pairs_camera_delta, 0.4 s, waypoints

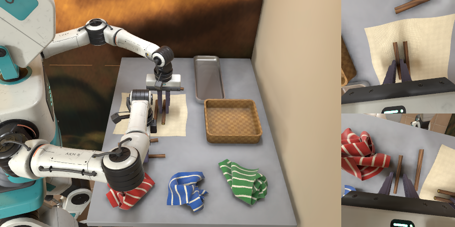R -91 146 1190, 0 73 68, -5 -68 73, 34. L -27 -16 1360, 0 73 69, -100 -2 3, 15. Base. Camera 938, 0 -73 -68

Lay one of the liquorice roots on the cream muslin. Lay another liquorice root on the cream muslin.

R: position x=+0 y=+0 z=+0 | L: position x=+0 y=+0 z=+0 rotation rx=-0.1 ry=+0.1 rz=+0.6 grip=+15
